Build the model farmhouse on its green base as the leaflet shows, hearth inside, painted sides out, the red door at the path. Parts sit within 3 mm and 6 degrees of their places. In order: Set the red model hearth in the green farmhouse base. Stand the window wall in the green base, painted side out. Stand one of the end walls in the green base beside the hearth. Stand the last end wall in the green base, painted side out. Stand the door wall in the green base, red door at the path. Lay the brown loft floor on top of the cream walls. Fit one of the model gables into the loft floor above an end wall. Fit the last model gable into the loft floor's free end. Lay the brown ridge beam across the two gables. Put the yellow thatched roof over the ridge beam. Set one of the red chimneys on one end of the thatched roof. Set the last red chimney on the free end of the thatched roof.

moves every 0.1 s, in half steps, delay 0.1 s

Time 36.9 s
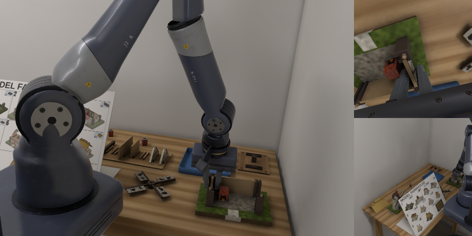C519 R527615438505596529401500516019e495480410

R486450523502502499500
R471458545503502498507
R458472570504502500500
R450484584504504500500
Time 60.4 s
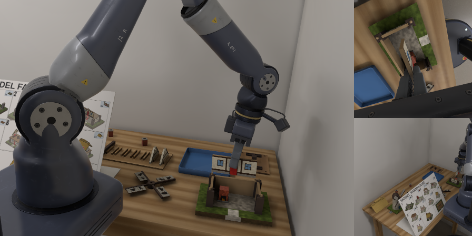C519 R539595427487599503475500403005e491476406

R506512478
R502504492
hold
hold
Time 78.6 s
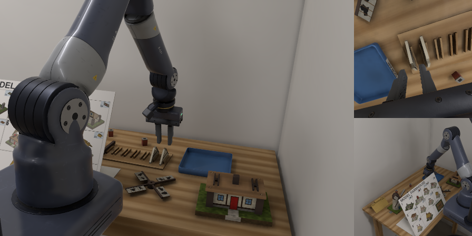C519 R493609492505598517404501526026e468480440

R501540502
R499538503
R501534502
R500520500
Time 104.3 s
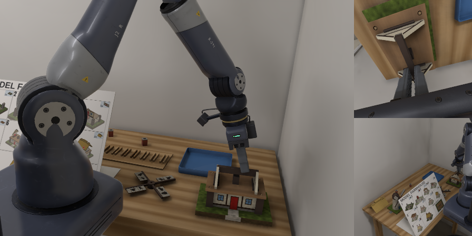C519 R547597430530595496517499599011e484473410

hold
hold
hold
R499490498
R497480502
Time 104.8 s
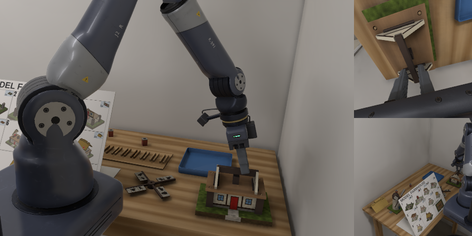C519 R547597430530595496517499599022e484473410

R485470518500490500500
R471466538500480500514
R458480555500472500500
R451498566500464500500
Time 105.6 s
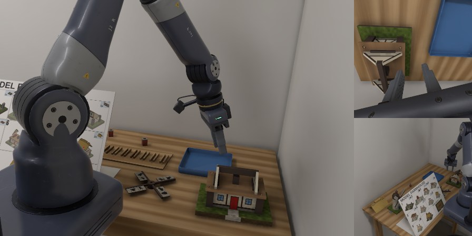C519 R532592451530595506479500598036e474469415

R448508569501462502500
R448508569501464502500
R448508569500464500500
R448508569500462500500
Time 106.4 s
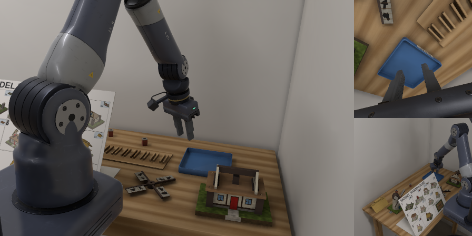C519 R508596482522595521429500571036e467472427

R441504561500462500500
R442504558500464500500
R439502558501464502500
R436500557501462502500
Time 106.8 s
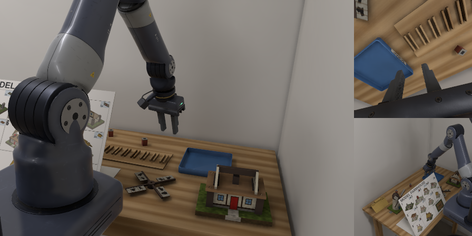C519 R495597495515595526412501548036e463474433

R434500553500462500500
R434500553500462500500
R433500552501462502500
R429500549501462502500
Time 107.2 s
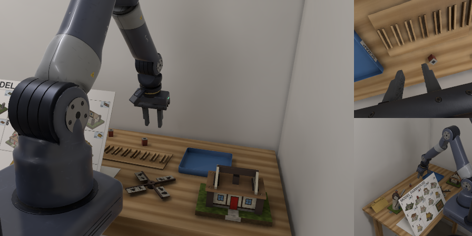C519 R481597508507596529402501521036e459476439

R428496548501464502500
R429496545500464500500
R429496545500462500500
R426494544501462502500
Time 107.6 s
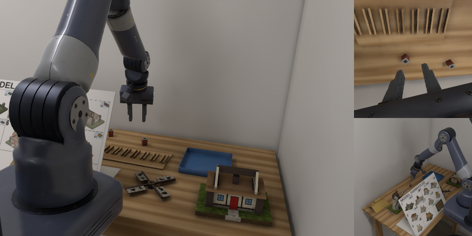C519 R463597520497596529401500490036e452480445

R424494541501462502500
R423494539500462500500
R422492537500462500500
R423492535501464502500
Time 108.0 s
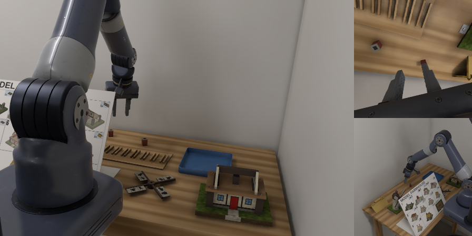C519 R448596528490596527406500465036e448482449

R423490535501464502500
R420490534500462500500
R419490532501462502500
R419492532501464502500
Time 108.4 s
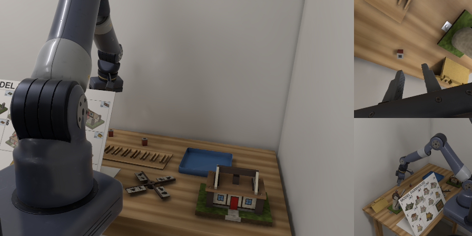C519 R430594536483596523420500440036e441486454

R417490533500462500500
R417490533500462500500
R419490532501462502500
R421490531501464502500
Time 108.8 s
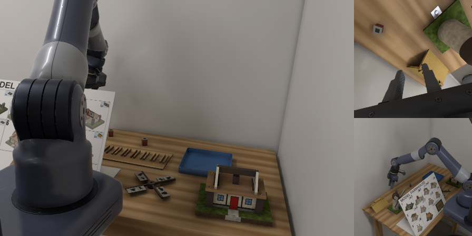C519 R412593543477596517440500420036e434493459

R421490531501464502500
R421492531501462502500
R421506531500464500500
R423522527500468500500
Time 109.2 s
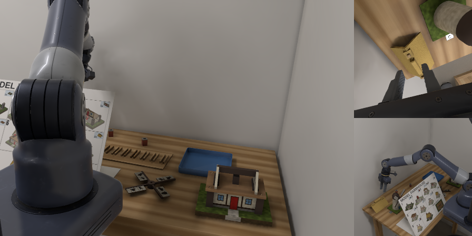C519 R395591551473596510465500406036e427503466

R448538517501478502500
R476542507503490501500
R491528501
R497508499501500502500
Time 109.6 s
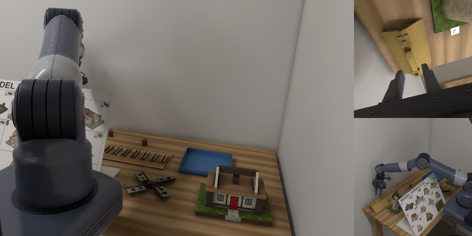C519 R385600554472596506478500402036e420518472

hold
hold
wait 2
R502496496
R504496495
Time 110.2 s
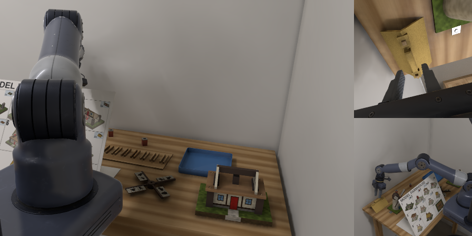C519 R385600554471596506478500402036e420518472

hold
hold
hold
R497520499
R492542502502500499500
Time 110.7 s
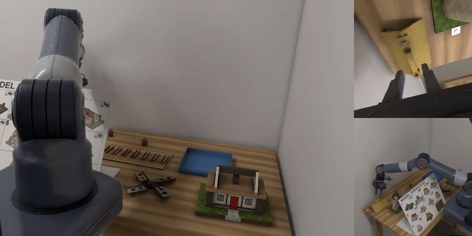C519 R385600554471596506478500402036e420519472

R492550502
R494540501
R499524498
hold
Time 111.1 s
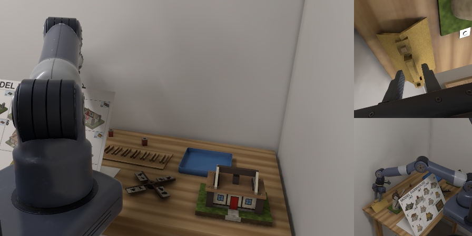C519 R383610555472596507478500402036e419524474

hold
R501498497
R501498497500500500471
hold
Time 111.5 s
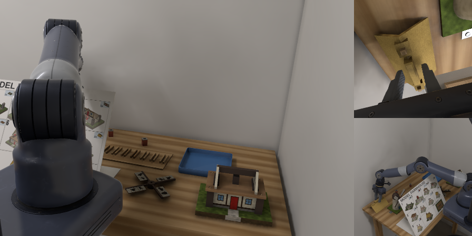C519 R383611555472596507478500402034e419525474

hold
hold
hold
hold
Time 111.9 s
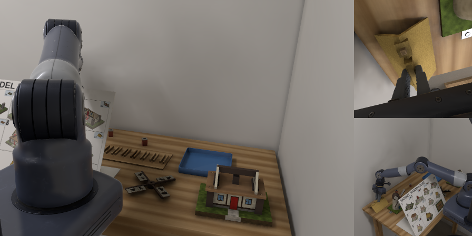C519 R383611555472596507478500402014e419525474

R502496499
R502486499
R505472497
R530458487
R559452474
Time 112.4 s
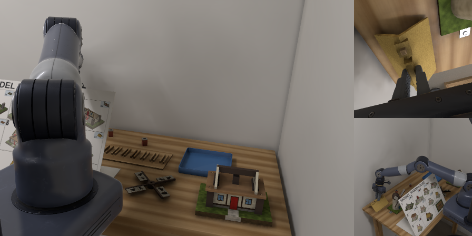C519 R384607555472596507478500402014e419523473

R580450466
R589452461499500498500
R593452461
R595454460498500497500
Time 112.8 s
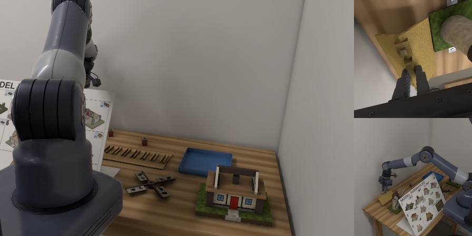C519 R401597548472596507478501402014e428507468

R593456461
R593456461
R596456461501500497500
R595456460
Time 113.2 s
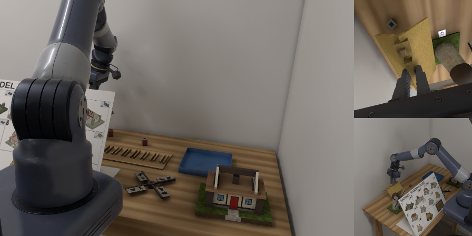C519 R422588540473596506478500402014e438495461

R594458458499500498500
R593460456
R592464452499500498500
R590468448
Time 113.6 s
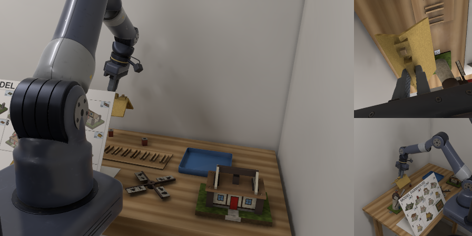C519 R445579529475597506478500402014e449484451

R591470446
R589474442499498498500
R588478436
R587482434
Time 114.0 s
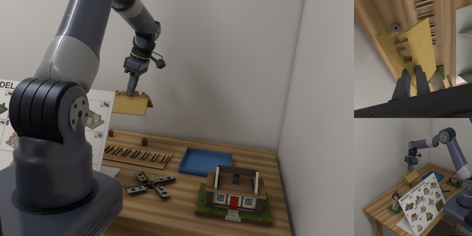C519 R462574519475597506479500402014e455479444

R584484434
R583488429
R580492427
R577494426
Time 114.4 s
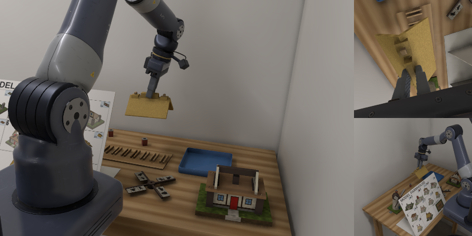C519 R482571502475597506479500402014e463474433

R577498422500498500500
R576502420
R575504418
R570506418
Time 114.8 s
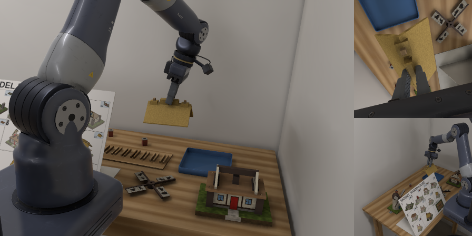C519 R497572487475597506479500402014e467472426

R567510418500498500500
R566510416
R565512414
R566512416500498500500
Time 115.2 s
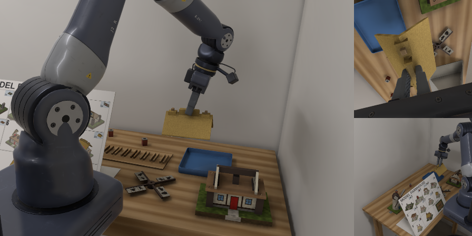C519 R512574469474596506480501402014e473471419

R566512416
R565512417
R565514414498498501500
R566514416
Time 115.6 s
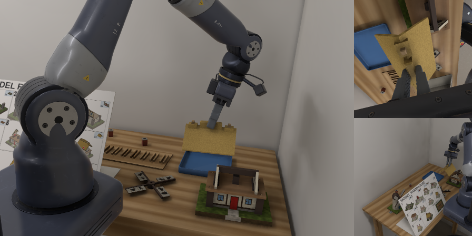C519 R526577451474596506481501402014e480472413

R566514419
R559518423500500500500
R540524446
R524530469
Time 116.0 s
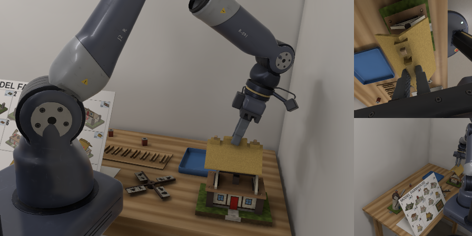C519 R540582432473596505482500402014e491476407

R509520488
R502506496
hold
hold
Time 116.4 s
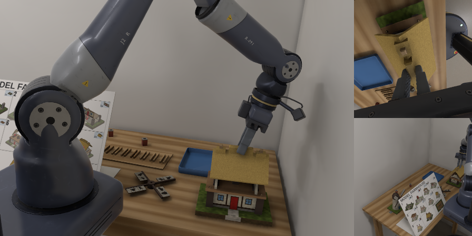C519 R542585431473596505482500402014e493478406

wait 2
R497498502
hold
R497500502
R497500499
hold
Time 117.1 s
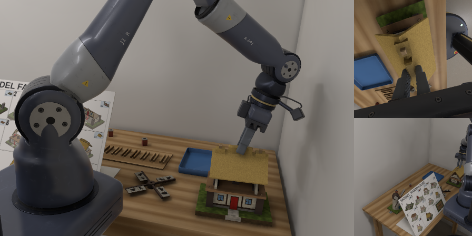C519 R541585431473596505482500402014e493478407

hold
R497512499500498500500
R495526499
R495526499500498500500
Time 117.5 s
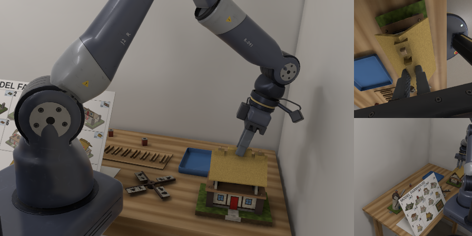C519 R541587431473596505483500401014e493478407

R497514499
R497510499
R499510498
R500510500
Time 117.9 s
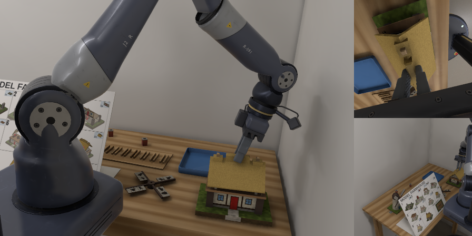C519 R541591431473596505484500401014e495480408

R500508500
R500504500
R499500498
hold
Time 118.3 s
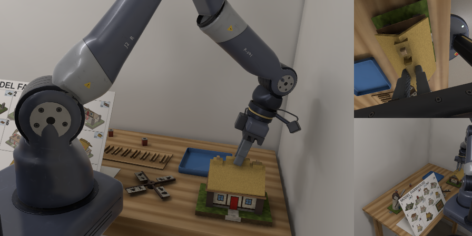C519 R541593431473596505483500401014e496481408

hold
R497500499500500500513
hold
hold
hold
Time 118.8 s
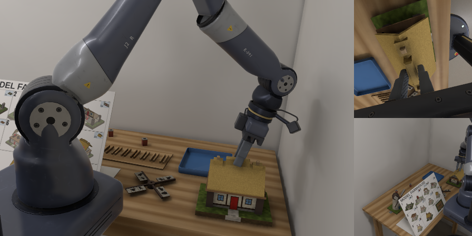C519 R541593431473596505483500401026e496481408

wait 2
R500480500
R498458504
R485446518501506502500
R470450536500512504516
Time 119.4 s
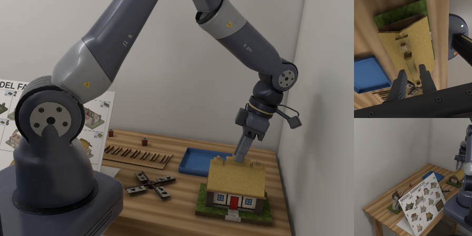C519 R541588431473596505483500401027e494479407

R454472560501520506500
R440500578501526506500
R433518587502528508500
R435524586504528507500
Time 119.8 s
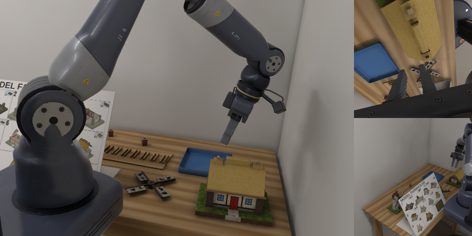C519 R531583444470595509470500405027e488475410

R436528585504528507500
R436528585504528507500
R436528585504528507500
R437528586504530507500
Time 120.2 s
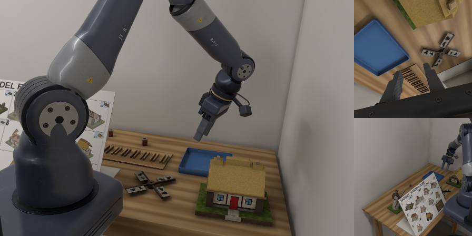C519 R517589463468593518450500413043e484476418

R438526584506530506500
R439526585506528506500
R437528586506528506500
R437528586508530505500
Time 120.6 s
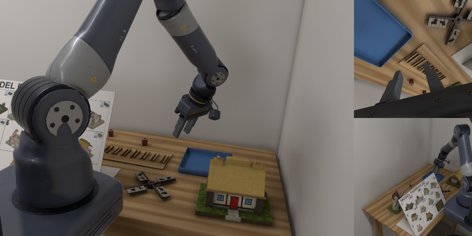C519 R504595482469591527433500426043e481478427

R439526585508530505500
R441528584508528505500
R441528584508528505500
R443526583507528503500
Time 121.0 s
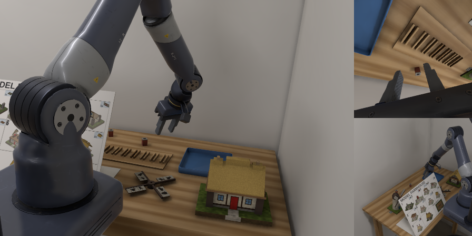C519 R490601501473588538418500442043e476482437

R445526580508526502500
R452528571508522502500
R462528558505518501500
R475524540503512501500
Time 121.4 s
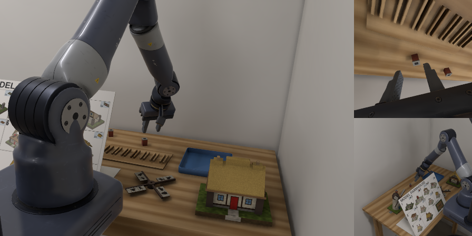C519 R477608520479586547408500460043e468488450

R488514519503506501500
hold
hold
hold
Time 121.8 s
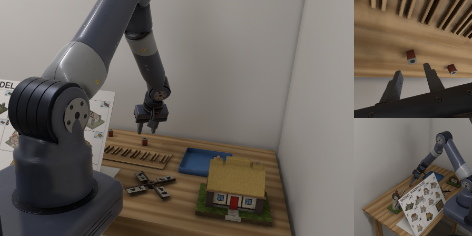C519 R474611524481585549407500464043e467490452

hold
hold
R503498498
hold
R501498497
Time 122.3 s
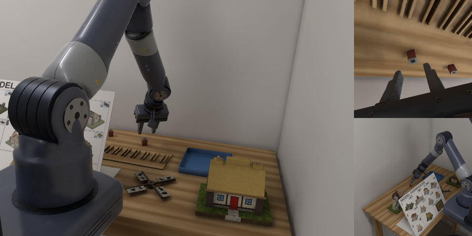C519 R475611524481585549407500464043e467490452

hold
hold
R495518503502502499500
R491538508
R490548511
